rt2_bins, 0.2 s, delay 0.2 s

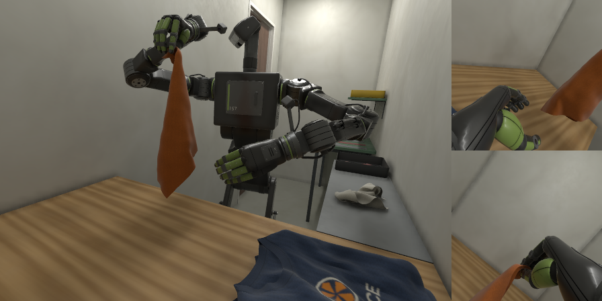R 516 -112 513, 57 -1 -82, 82 -1 57, 0, tips 13 40 124, 22 49 125, 3 49 126, -13 47 122, -28 49 109. L 553 81 230, -37 -78 -51, -90 43 0, 60, tips 15 -9 125, 21 -84 126, 4 -84 125, -12 -84 121, -28 -87 109. Base. Camera 1114 243 405, -93 -29 -23, -31 95 4

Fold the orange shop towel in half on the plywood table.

0 127 126 127 128 128 131 254 128 128 128 128 128 128 128 128 128 128 128 128 128 128 128 126 133 128 132 126 126 95 128 128 128 128 128 128 128 128 128 128 128 128 128 128 128 128 128 128
